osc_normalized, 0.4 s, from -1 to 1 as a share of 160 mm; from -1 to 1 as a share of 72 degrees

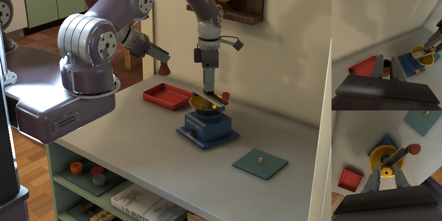R 583 -145 183, 0 0 -100, -75 -66 0, 40. L 632 72 206, 61 -57 -54, -68 -73 0, 22. Base. Camera -704 -1054 896, 68 57 -46, 64 -77 -2

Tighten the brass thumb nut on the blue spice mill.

[0.002, 0.000, -0.001, 0.000, -0.002, 0.067, 0.14, 0.000, 0.000, 0.000, 0.000, 0.000, 0.000, 0.98, 0.000, 0.000, 0.000]
